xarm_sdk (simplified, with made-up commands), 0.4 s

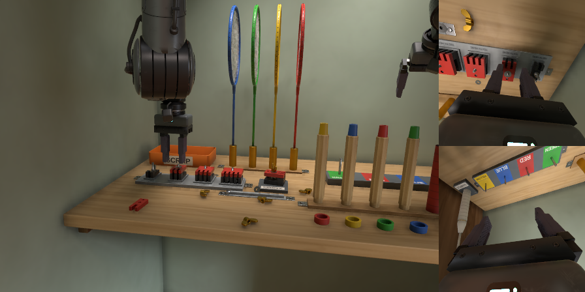R 461 -256 268, 57 -8 -82, 16 99 2, 94. L 420 371 75, 0 1 -100, 4 100 1, 37. Base. Camera -450 80 318, 96 18 -22, 19 -98 1
right.set_servo_cartesian([460.5, -255.6, 267.9, 178.8, 35.0, 170.1])
right.set_gripper_position(850)
left.set_servo_cartesian([420.5, 371.4, 75.1, 179.4, 0.0, 177.9])
left.set_gripper_position(335)
base.move(0.0, 0.0, 0.0)

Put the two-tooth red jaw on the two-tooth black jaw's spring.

right.set_servo_cartesian([460.4, -255.7, 267.9, 178.8, 35.0, 170.1])
left.set_servo_cartesian([374.7, 384.1, 73.6, 179.2, -0.1, 176.2])
base.move(0.1, 0.0, 0.0)
